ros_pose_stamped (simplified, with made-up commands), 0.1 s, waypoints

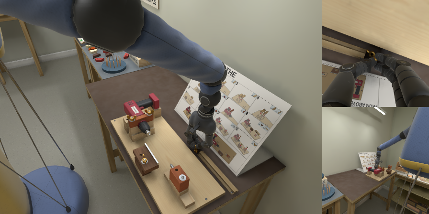R 722 -629 22, -2 8 -100, -25 97 8, 0, tips 0 -8 176, 15 8 178, -15 7 177. Base. Camera 244 -1098 749, 41 66 -63, 85 -53 0
pose: {position: {x: 0.7219, y: -0.6291, z: 0.0224}, orientation: {x: 0.126, y: -0.991, z: -0.039, w: 0.005}}
gripper: {position: 0.0000}
thumb: {thumb_x: 0.0000, thumb_y: -0.0080, thumb_z: 0.1758}
index: {index_x: 0.0152, index_y: 0.0082, index_z: 0.1782}
middle: {middle_x: -0.0152, middle_y: 0.0070, middle_z: 0.1768}
base: {forward: 0.0000, left: 0.0000, turn_left: 0.000}

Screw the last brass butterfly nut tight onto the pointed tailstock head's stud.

pose: {position: {x: 0.7219, y: -0.6285, z: 0.0231}, orientation: {x: 0.132, y: -0.990, z: -0.039, w: 0.005}}
thumb: {thumb_x: 0.0000, thumb_y: -0.0026, thumb_z: 0.1736}
index: {index_x: 0.0152, index_y: 0.0026, index_z: 0.1758}
middle: {middle_x: -0.0152, middle_y: 0.0042, middle_z: 0.1754}
